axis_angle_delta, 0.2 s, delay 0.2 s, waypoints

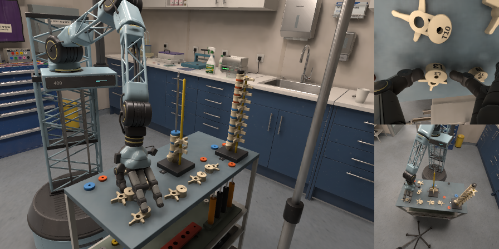R 826 77 16, 13 -15 -98, 96 25 9, 55, tips 0 -40 163, 30 124 157, 0 38 165, -30 125 156. Camera 1521 -140 557, -79 49 -36, 50 86 6

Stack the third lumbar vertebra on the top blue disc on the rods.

position: 0.1 0.0 0.1; rotation: 0.12 -0.56 0.82 0.3; gripper: 3.8; thumb: 0.0 1.1 -0.5; index: 0.0 0.0 0.0; middle: 0.0 -0.7 -0.5; ring: 0.0 0.1 0.0
